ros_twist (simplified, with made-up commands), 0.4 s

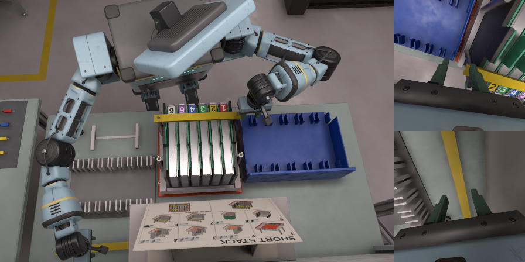R 615 -445 863, 0 1 -100, 99 -17 0, 50. L 325 245 1045, 0 0 -100, -11 -99 0, 44. Base. Camera 741 -84 2119, -35 10 -93, 26 97 1

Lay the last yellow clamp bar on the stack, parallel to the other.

right_twist: {linear: {x: 0.001, y: 0.000, z: -0.035}, angular: {x: 0.00, y: 0.00, z: 0.00}}
right_gripper: {position: 0.050}
left_twist: {linear: {x: 0.000, y: 0.000, z: 0.000}, angular: {x: 0.00, y: 0.00, z: 0.00}}
left_gripper: {position: 0.044}
cmd_vel: {linear: {x: 0.000, y: 0.000}, angular: {z: 0.000}}
